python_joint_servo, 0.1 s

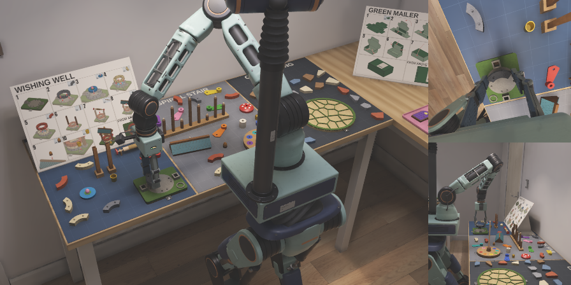R joints -4 51 64 122 -64 51 17, 260 331 860, 0 0 -100, 100 1 0, 63. Torso joints 357. Base. Camera -903 734 1957, 69 -38 -62, -48 -88 0
arm.servo_j([-0.077, 0.889, 1.115, 2.134, -1.110, 0.898, 0.304])
arm.gripper.move(0.063)
torso.move(0.357)
base.move(0.000, 0.000, 0.000)

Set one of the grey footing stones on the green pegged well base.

arm.servo_j([-0.093, 0.902, 1.092, 2.134, -1.132, 0.882, 0.319])
arm.gripper.move(0.053)
